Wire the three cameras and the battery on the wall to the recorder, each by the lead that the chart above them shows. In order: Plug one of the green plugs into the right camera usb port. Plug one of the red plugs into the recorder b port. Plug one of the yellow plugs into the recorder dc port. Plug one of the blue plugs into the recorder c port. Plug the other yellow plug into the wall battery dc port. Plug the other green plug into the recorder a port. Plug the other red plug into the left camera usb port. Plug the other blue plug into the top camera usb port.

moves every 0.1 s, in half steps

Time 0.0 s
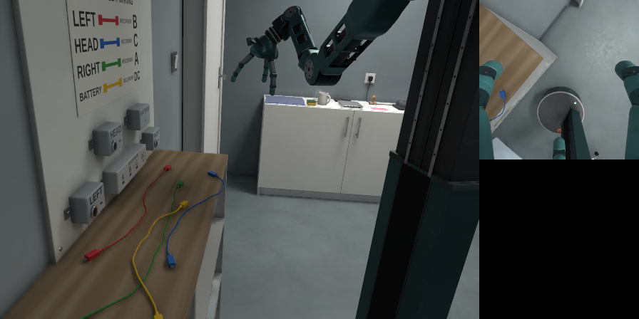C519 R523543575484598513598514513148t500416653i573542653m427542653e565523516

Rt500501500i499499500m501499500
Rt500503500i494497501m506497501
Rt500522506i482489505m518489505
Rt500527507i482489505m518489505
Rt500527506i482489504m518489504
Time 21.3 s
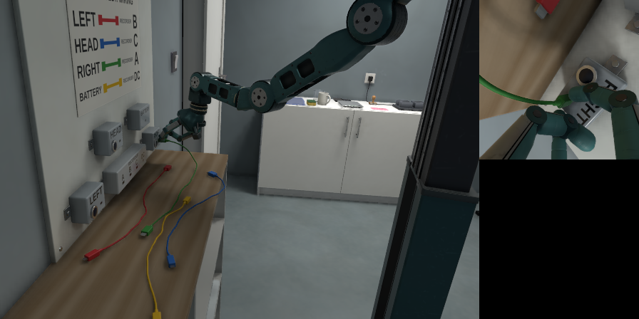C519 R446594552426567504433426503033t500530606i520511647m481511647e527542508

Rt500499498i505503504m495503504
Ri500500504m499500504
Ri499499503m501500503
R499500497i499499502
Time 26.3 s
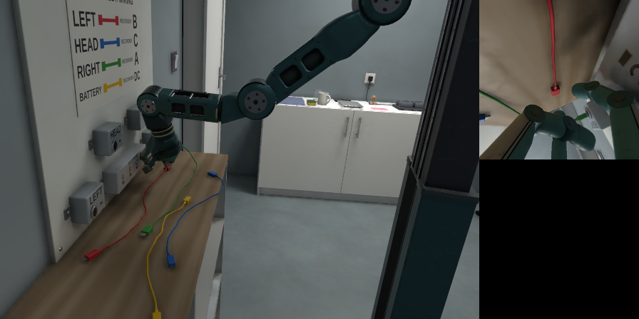C519 R451598509480573565440438551040t500530606i524514652m476514652e516538472

R500514500
R499528502
R501536503
R501534503498500499500
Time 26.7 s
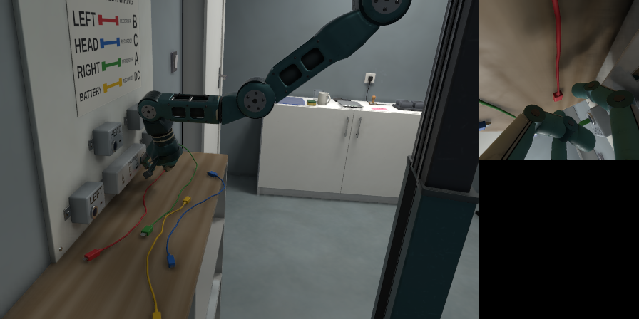C519 R451601509480573565440438551040t500530606i524514652m476514652e516537472

R500532500
R502526501
R517518499
R534508500
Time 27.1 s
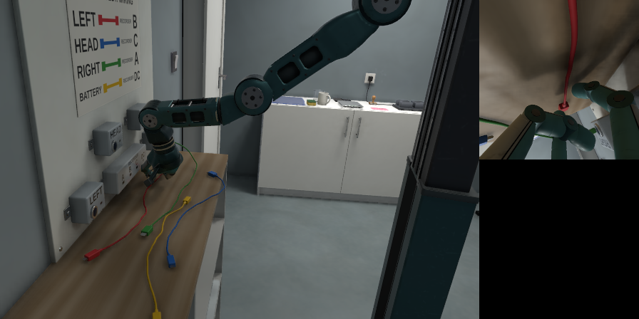C519 R452608509480574565440439551040t500530606i524514652m476514652e516537472

R544502501
R547500502
R547500502
R546500502i499499501
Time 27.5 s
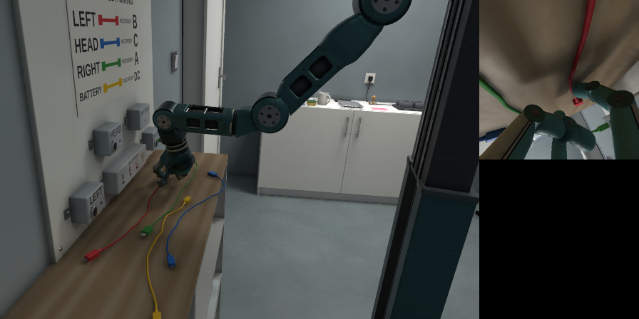C519 R461608509480574565440439551040t500530606i524514652m476514652e526547472

R544500501i499500500
R540498500
R525488502499504504500
R506476506498510508500
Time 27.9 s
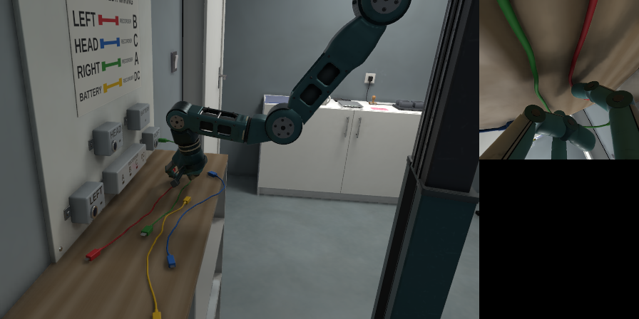C519 R468607510480574565440439551039t500530606i523513653m476514652e535553471

R490470518496516513500
R480474529495520517500
R474478536494522519500
R473484540494524519500
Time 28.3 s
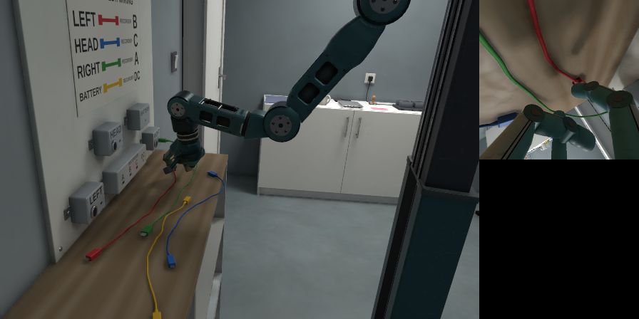C519 R465601515480574564455435561039t500530606i523513652m476514652e533551474

R473488540493524521500
R475490540495522522500
R480492531496518518500
R485494522498512512500
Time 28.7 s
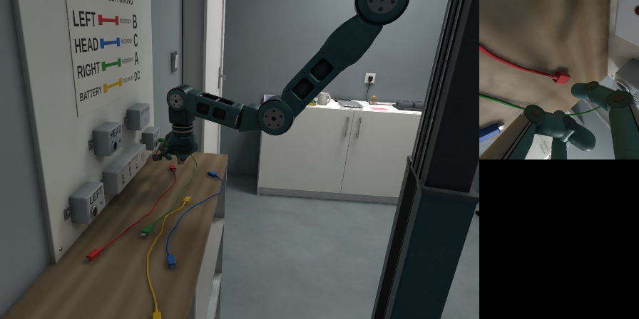C519 R460599522480574565474432569039t500530606i523513652m476514652e530549478

R492498512500506506500
R496500505
hold
hold
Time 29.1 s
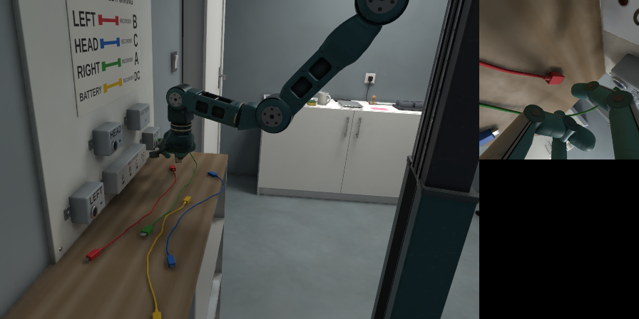C519 R459599524480573565478432570039t500530606i523513652m476514652e529548479

R496514501
R491528501
R489534503500498500500
R489534503
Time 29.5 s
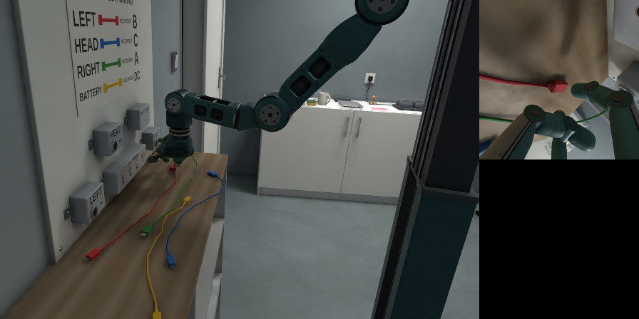C519 R457604524480573565478432570039t500530606i523513652m476514652e528547480

R493532502
R497528501
R500516500
hold
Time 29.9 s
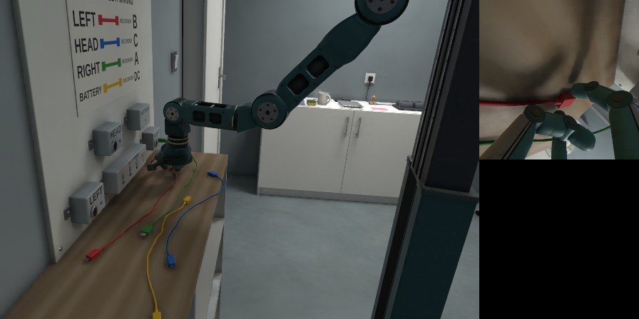C519 R456609525480573565478432569039t500530606i523513652m476514652e527546480

hold
R500500500
Ri491495500m508495500
Ri486492495m513493496
Ri485491493m515491493
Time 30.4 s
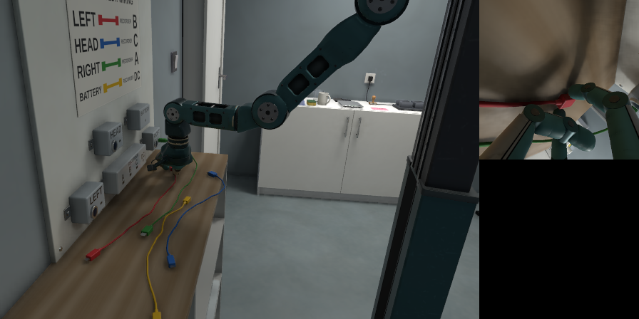C519 R456609525479573565478432570031t500530606i517510652m482511652e527546480

Ri484491491m516491491
Ri485491491m515491491
Ri485491490
Rm515491491
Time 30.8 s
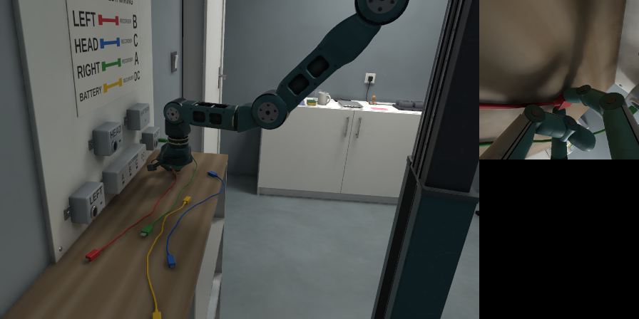C519 R456609525479573565478432570025t500530606i514508650m485509650e527546480

hold
Ri486492491
hold
hold
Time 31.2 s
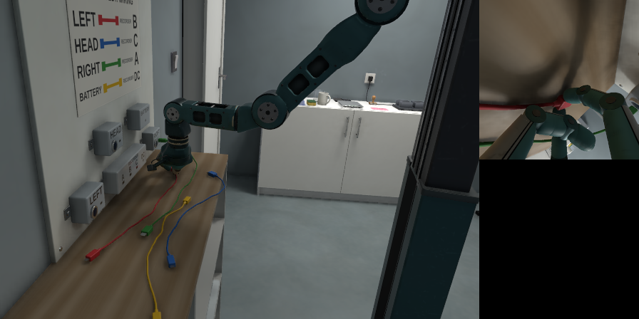C519 R456609525479573565478432570025t500530606i513508649m485509650e527546480

R500476500500496500500
R500452500500492500500
R500440500499480502500
R503442499499468502500
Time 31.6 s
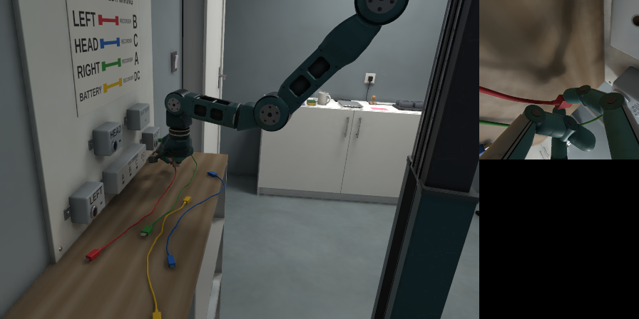C519 R456601525474573563473432568025t500530606i513508649m485509650e529548480

R502444492502462501500
R500446485502462501500
R495452475502462501500
R494460465502460501500
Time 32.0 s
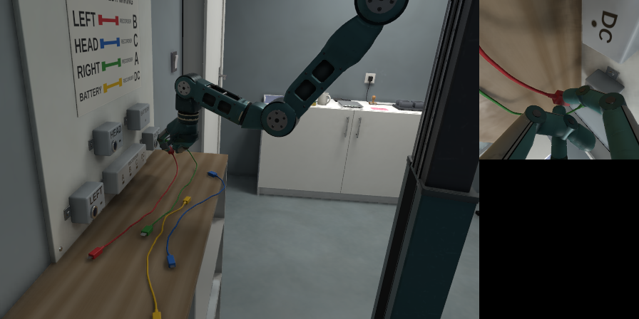C519 R456590522458572554457431558024t500530606i512507649m485508650e533551479

R491470455502460501500
R490480451501462503500
R492490447501462503500
R492496445502462501500
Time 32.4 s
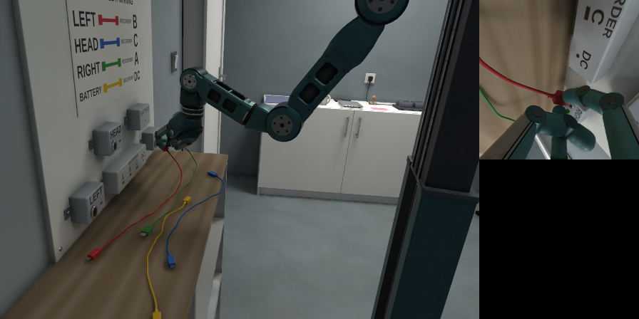C519 R454586513445571543445430545024t500530606i512507649m485508650e536553477

R490498446502460501500
R487500448502460501500
R488502446500460500500
R490502444500462500500
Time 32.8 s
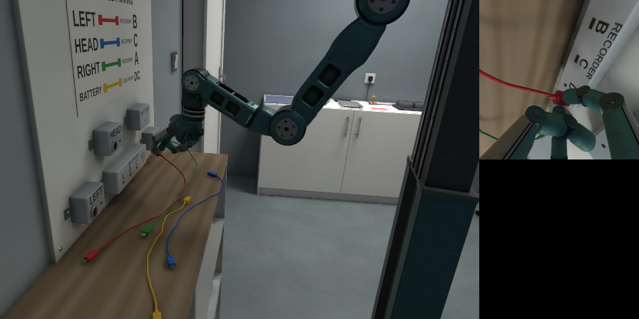C519 R451586499434571524433429524024t500530606i512507649m485508650e538554474

R490504446500462500500
R489510448501462498500
R490516459499472496500
R493520470497484495500
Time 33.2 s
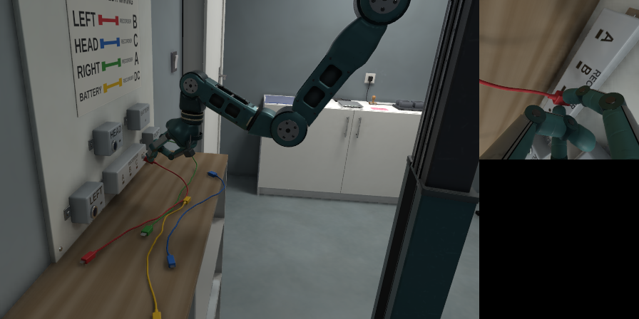C519 R449587489431572507429430507024t500530606i512507648m485508650e538554473

R497516484499492496500
hold
R502500501500500500500
hold
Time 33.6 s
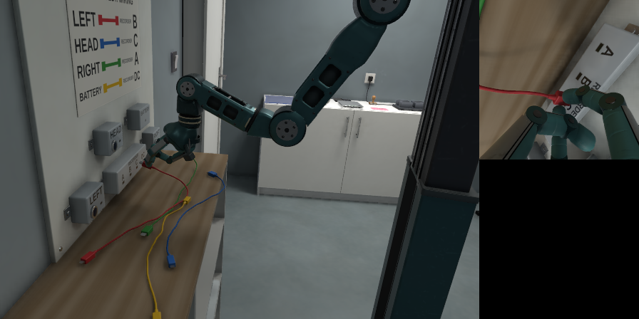C519 R449590486432573505427432504024t500530606i512507648m485508650e537554472

hold
hold
hold
R497504491501504498500
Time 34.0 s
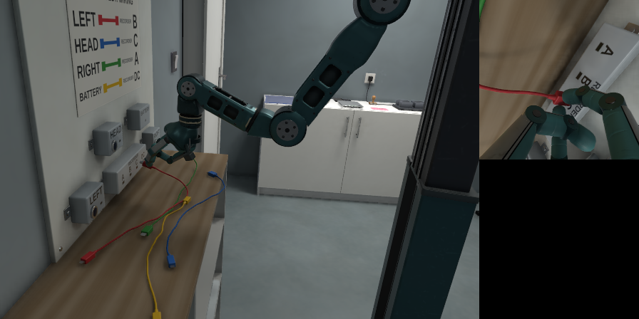C519 R449590487432573505427432505024t500530606i512507648m485509650e537554472

R494510479503508497500
R489514469502510492500
R484514465499512489500
R477510474496510480500
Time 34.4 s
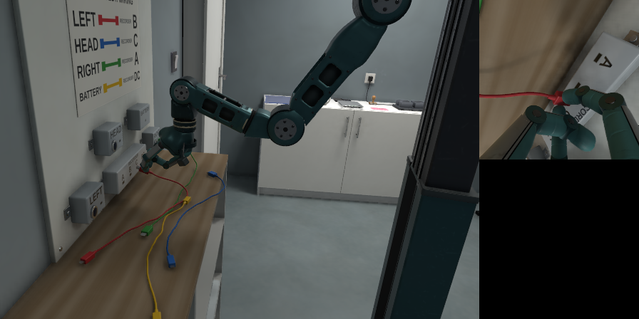C519 R447592481436576510425435509024t500530606i512507648m485509650e534553470

R478508485496506473500
R483502495495502475500
R492500498497500484500
hold
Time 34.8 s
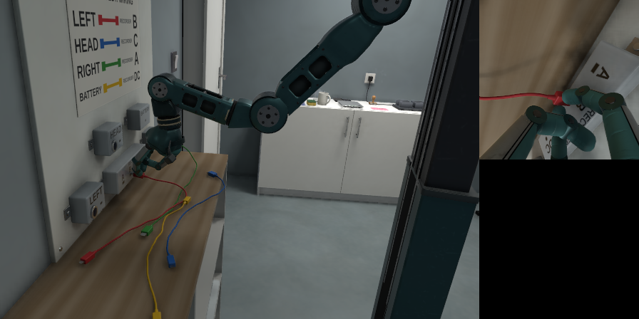C519 R444594479449585509416448513024t500530606i512507648m485509650e524545470

hold
R502500501
hold
hold
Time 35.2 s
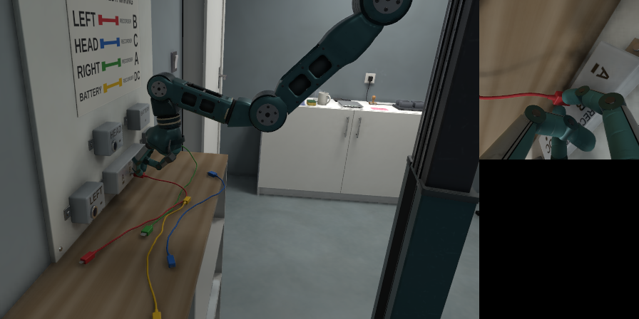C519 R444593479449586509415448513024t500530606i512507648m485509650e523545470

hold
R504508499
R511516499501500504500
R520530498500500506500
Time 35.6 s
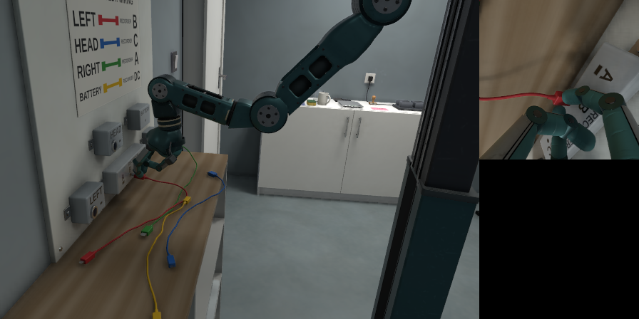C519 R445595479449585509416448513024t500530606i512507648m485509650e525546470

R524540497501500509500
R526546498501500511500
R523546499501500511500
R519536500499500508500
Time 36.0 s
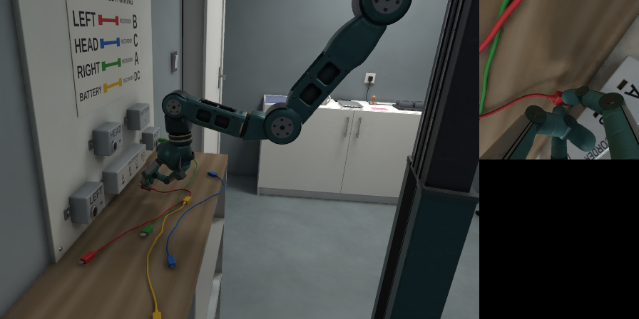C519 R449603479443582509419442512024t500530606i512507648m485509650e534552469

R515524498
R509512499501500503500
hold
hold
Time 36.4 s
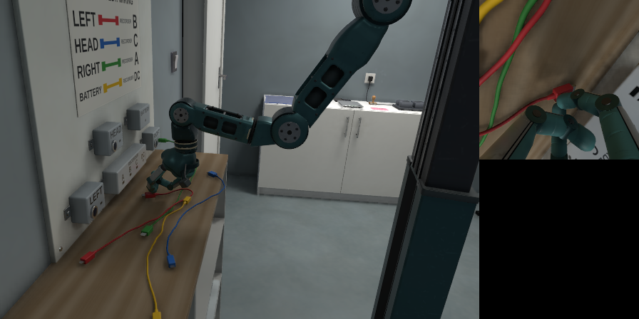C519 R451606479440580510421440512014t500530606i505503644m491505647e537554468

Rt500499499i494496496
Rt500499498i503502505m494504506
Ri516509508m485508506
R500504500i516509508
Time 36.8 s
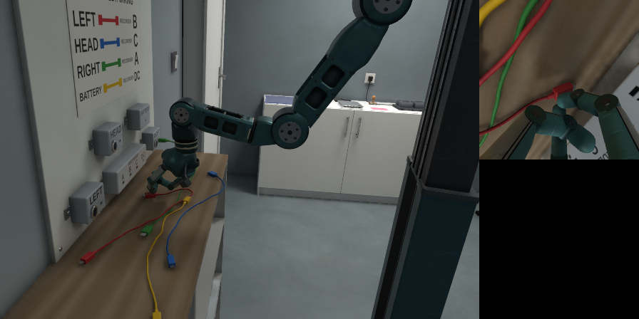C519 R452606479440580510421440512021t500529604i509505647m484509651e537554468

Ri516509508m489506502
Rt500500501i517510507
Ri517510505
Rt500501502i517510505
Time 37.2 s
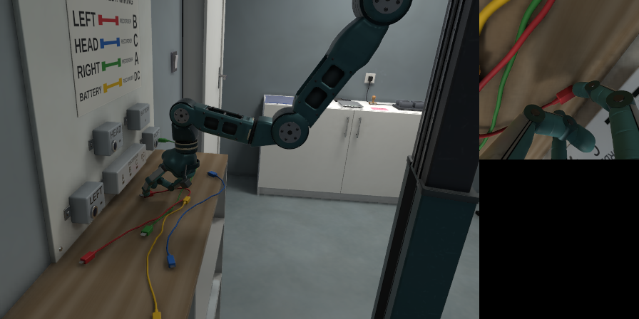C519 R452607479441580510421440512041t500529605i527516654m477513652e537555468

Ri506503501
Ri496498499
Ri492495497
Ri493496498
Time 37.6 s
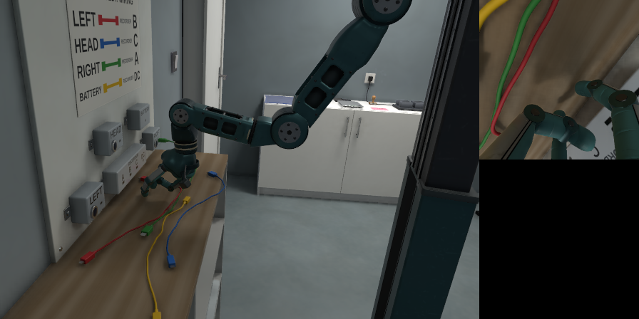C519 R452607479441580510421440512041t500530606i526515653m477513652e537554468

hold
hold
hold
hold
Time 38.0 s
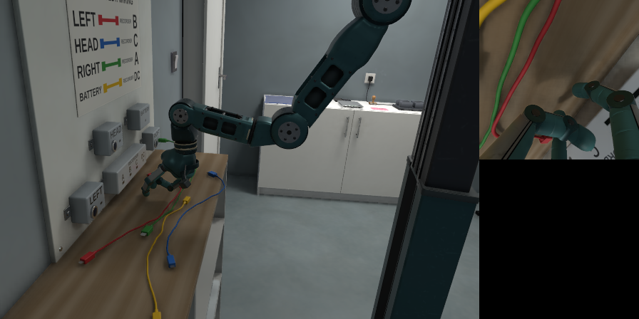C519 R451607479441580510421440512040t500530606i524514653m477513652e537554468

R502476501500500506500
R501448503501504511500
R501424511502512515500
R497414522501520517500
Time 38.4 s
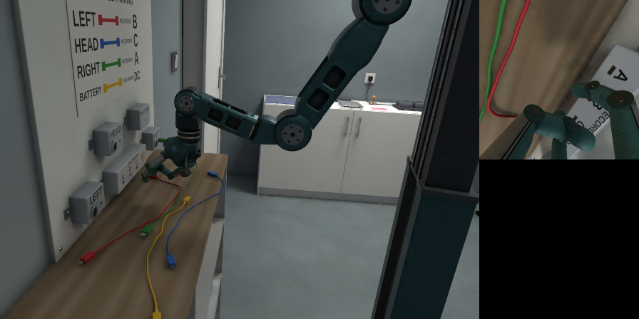C519 R451595480435575514427434516040t500530606i524514653m477513652e539556468

R498426547502524515500
R496446572501526511500
R494476592501526504500
R491504596502524501500
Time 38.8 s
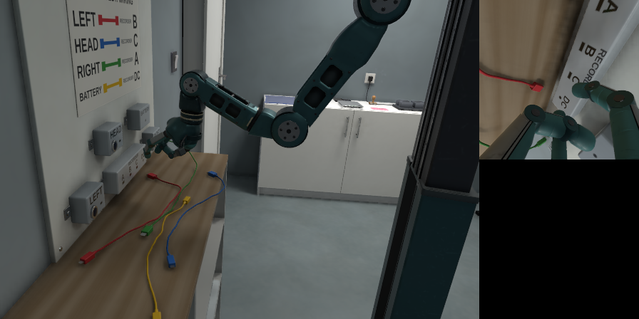C519 R450586496434571526435429528040t500530606i524514653m477513652e538555472

R486534586501524496500
R483558568499524496500
R482560538499518496500
R485552514499510496500
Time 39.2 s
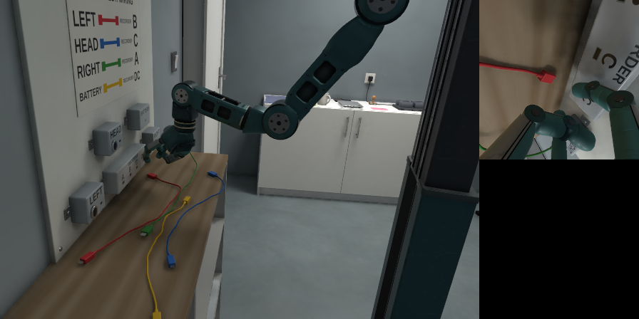C519 R447597508441573535438431537040t500530606i524514653m477513652e534551477

R491530501
R498510499501502498500
hold
hold
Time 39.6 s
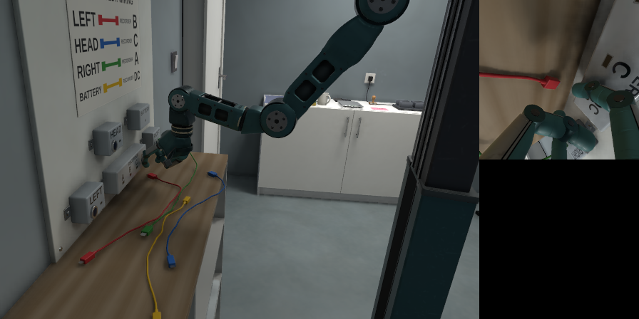C519 R446599508442573536437432538040t500530606i524514653m477513652e532550477

R500514500
R498528499
R498536499500502500500
R500534500
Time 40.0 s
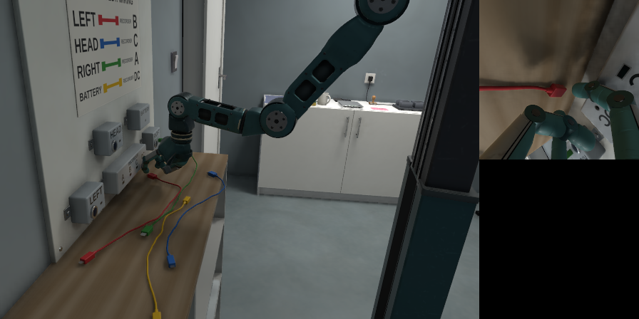C519 R446605508442573536438432539040t500530606i524514653m477513652e532550477

R500532500
R503528499
R501516498
hold
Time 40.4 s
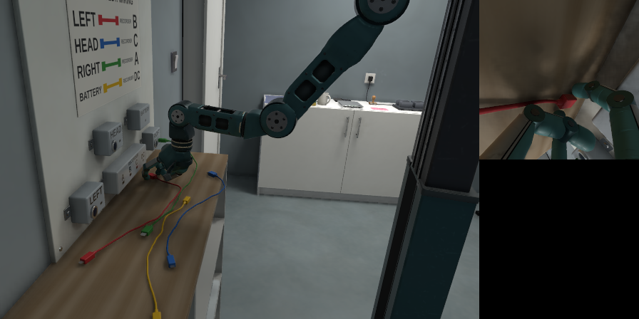C519 R446610508442573536438432538040t500530606i524514653m477513652e532550477

hold
hold
Ri491495500m509495500
Ri487492496m514492495
Ri484491493m515491493
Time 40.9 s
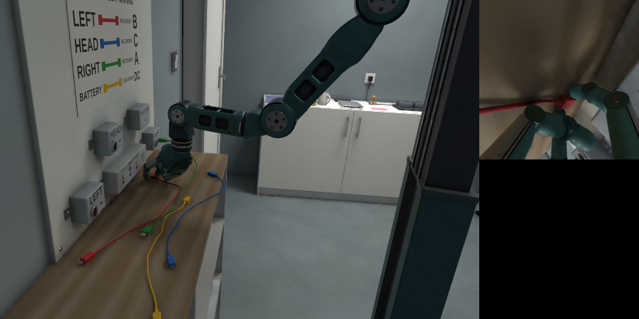C519 R446609508442573536438432538031t500530606i518511652m482510652e532550477

R502502501i484491491m516491491
Ri485491491m515491491
Rm515491490
Ri485491491
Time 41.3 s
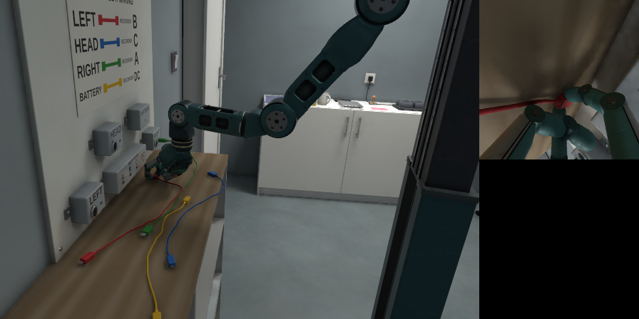C519 R446609508442573536438432538025t500530606i515509650m486508650e532550477

Rm515492491
hold
hold
R506478500
R515454500500496500500
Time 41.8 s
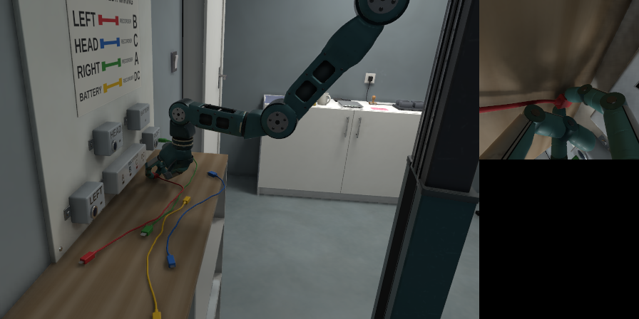C519 R447607508442573536438432538025t500530606i515509650m486508649e532551477

R510434501499482502500
R503430499500470500500
R497428491500464500500
R495432482501464503500
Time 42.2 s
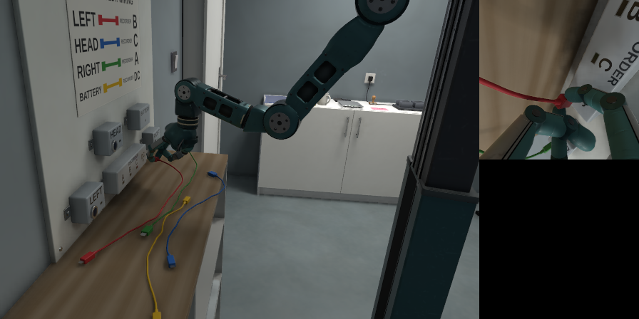C519 R448592506436573523431432525025t500530606i515509650m486508649e534551478

R499446464501464503500
R502464446502464501500
R506484435500462500500
R506500435500464500500
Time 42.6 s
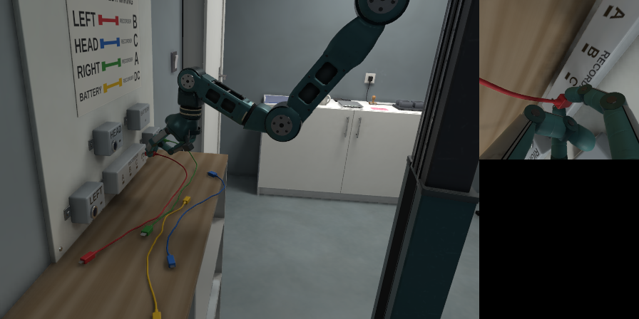C519 R448586495431572506428431506025t500530606i515509650m486508649e535552476

R506516449500474500500
R503526465499484497500
R501520484
hold
